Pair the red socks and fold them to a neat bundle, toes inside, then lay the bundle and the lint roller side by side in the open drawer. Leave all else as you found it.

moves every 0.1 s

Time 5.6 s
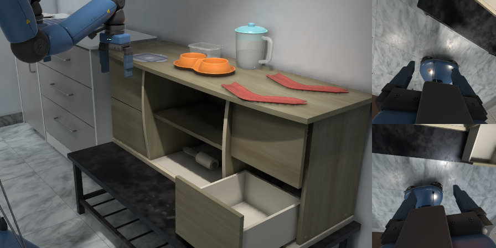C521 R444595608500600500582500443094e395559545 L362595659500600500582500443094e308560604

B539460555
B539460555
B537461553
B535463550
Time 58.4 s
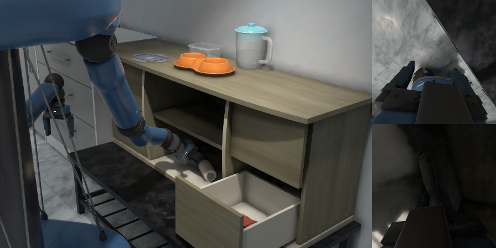C521 R520715688574562527560422514030e452639607 L367682683500600500598500479094e340647611

R502501501
hold
hold
hold
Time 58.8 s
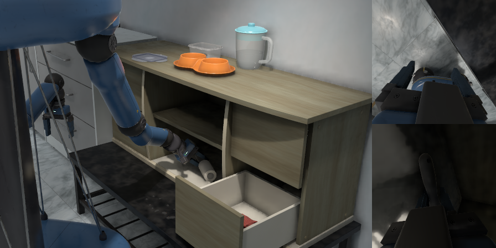C521 R520715688574562527560422514030e452638608 L367682683500600500598500479094e340647611

R500500500500500500470
hold
hold
hold
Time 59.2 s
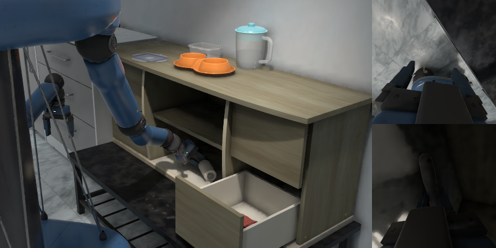C521 R520715688574562527560422514023e452638608 L367682683500600500598500479094e340647611

hold
hold
hold
hold
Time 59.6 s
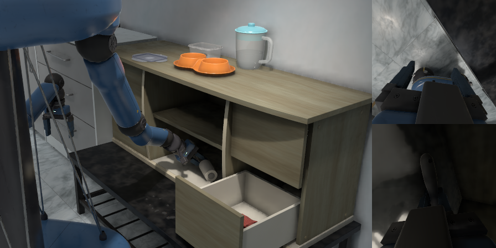C521 R520715688574562527561422514023e452638608 L367682683500600500598500479094e340647611

hold
hold
R499499500
hold
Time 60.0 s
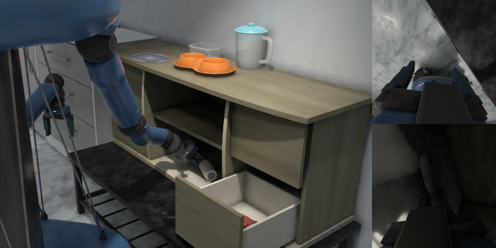C521 R520715688574562527561422514023e452638608 L367682683500600500598500479094e340647611

hold
hold
R496497497
R491494493
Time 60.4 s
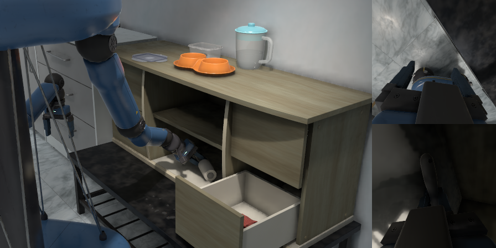C521 R519714687574562527561422514023e452639607 L367682683500600500598500479094e340647611

R482490486499499501500
R474487479498499502500
R467485471497498504500
R465484467497498505500
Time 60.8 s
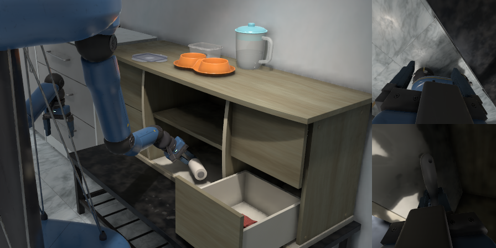C521 R506709677570566527564425518023e444647590 L367682683500600500598500479094e340647611

R469484464496498505500
R475483463496498506500
R482481461495496508500
R490480458493495509500
